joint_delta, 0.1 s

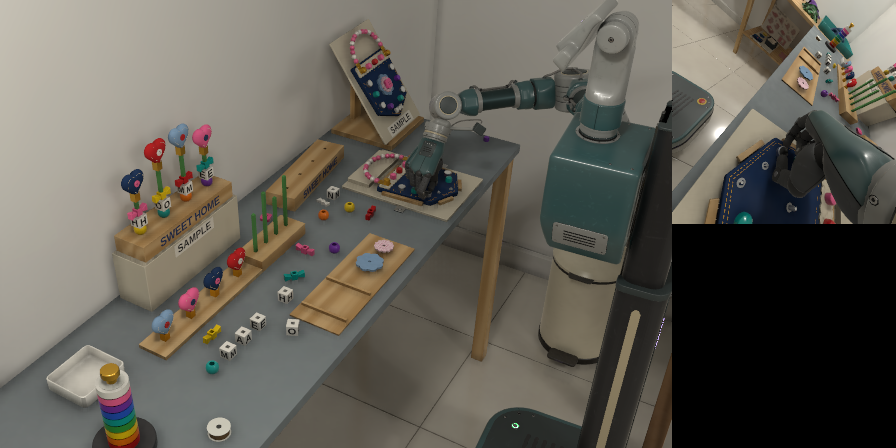R joints 57 67 -67 105 107 -64 -59, 452 -199 24, 0 0 -100, 6 100 0, 6, tips 18 32 107, 18 61 108, 6 45 63, -10 43 56, -21 42 51. Torso joints 623. Base. Camera -147 1460 1155, 38 -73 -57, -89 -46 0

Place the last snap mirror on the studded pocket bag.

R498501500500500502498502t500499500i500502500m500500501r500500501l500500500 B500500500
